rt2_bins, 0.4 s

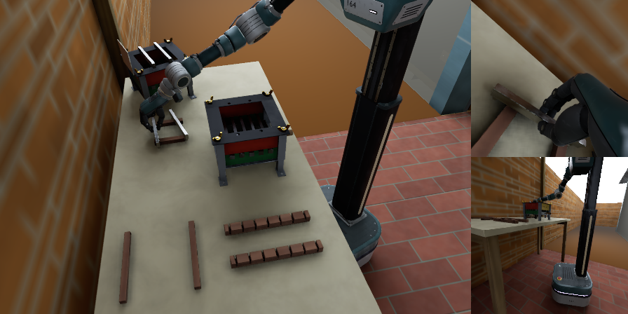R 640 -384 838, 10 -2 -99, 97 -23 11, 7, tips 15 31 124, 23 53 125, 7 53 126, -10 41 57, -22 41 51. Base. Camera 851 637 1594, -35 -64 -68, -86 51 -4

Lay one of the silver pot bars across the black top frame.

0 120 139 156 130 128 126 255 128 128 128 128 128 128 128 128 128 127 129 128 128 129 127 128 128 128
